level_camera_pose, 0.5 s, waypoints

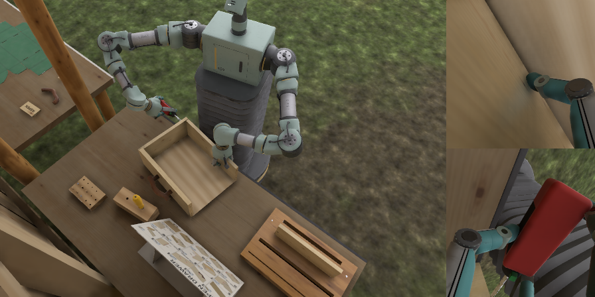R -278 1312 1017, 38 83 41, 59 -56 59, 78, tips 0 -9 143, 60 41 149, -45 39 151. L 19 1333 733, -1 100 -1, -73 -1 -68, 8, tips 0 15 145, 5 -9 141, -4 -9 141. Base. Camera 2141, 2 86 52, 100 -2 0
R430828504538583541559444559078t500500500i500500500m500500500 L505833433499600499427499432008t500500500i500500500m500500500 B500500500

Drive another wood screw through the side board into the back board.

R432827502541582540558442558063t500532474i477475503m517471499 L505837433500600500427499432047t500459465i466527455m534527453
